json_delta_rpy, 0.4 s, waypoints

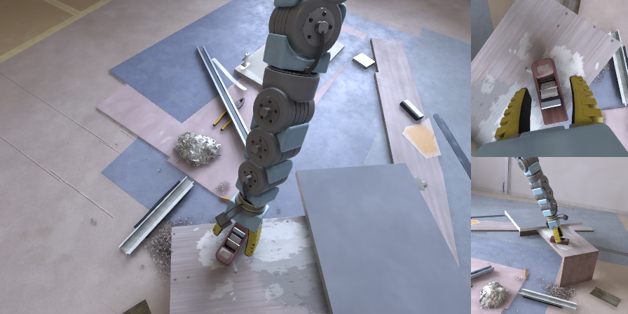R 425 -359 244, 33 -28 -90, -65 -76 0, 70. Base. Camera 588 -410 902, -52 12 -85, 14 99 5

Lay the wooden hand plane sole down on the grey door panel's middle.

{"arm": {"position": {"x": 4.2, "y": -1.7, "z": -7.0}, "rotation": {"roll": -0.1, "pitch": -0.1, "yaw": 0.0}}, "base": {"forward": -0.2, "left": -0.1, "turn_left": 0.0}}
